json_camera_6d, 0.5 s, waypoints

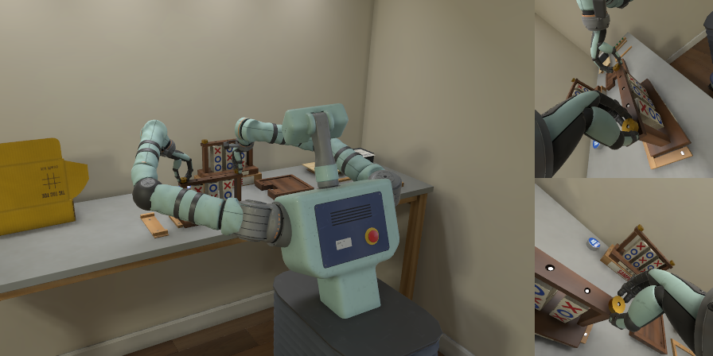R -110 -32 1724, -2 94 35, -29 -34 90, 28, tips 10 18 104, 18 60 105, 3 58 104. L -295 1 1623, -1 94 35, -72 23 -65, 19, tips 14 -22 104, 18 -54 106, 3 -54 106. Base. Camera 1526, 2 -94 -34
{"right": {"position": [-0.110, -0.032, 1.724], "rotation": [-0.958, 0.081, -0.276, -0.287, -0.338, 0.896], "gripper": 0.028, "thumb": [0.010, 0.018, 0.104], "index": [0.018, 0.060, 0.105], "middle": [0.003, 0.058, 0.104]}, "left": {"position": [-0.295, 0.001, 1.623], "rotation": [0.694, 0.259, -0.672, -0.720, 0.230, -0.655], "gripper": 0.019, "thumb": [0.014, -0.022, 0.104], "index": [0.018, -0.054, 0.106], "middle": [0.003, -0.054, 0.106]}, "base": [0.000, 0.000, 0.000]}

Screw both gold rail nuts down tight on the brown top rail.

{"right": {"position": [-0.110, -0.032, 1.724], "rotation": [-0.958, 0.081, -0.276, -0.287, -0.337, 0.897], "gripper": 0.040, "thumb": [0.012, 0.013, 0.105], "index": [0.018, 0.066, 0.105], "middle": [0.003, 0.065, 0.105]}, "left": {"position": [-0.295, 0.001, 1.624], "rotation": [0.694, 0.259, -0.672, -0.720, 0.229, -0.655], "gripper": 0.024, "thumb": [0.014, -0.019, 0.104], "index": [0.019, -0.056, 0.106], "middle": [0.003, -0.057, 0.105]}, "base": [0.000, 0.000, 0.000]}
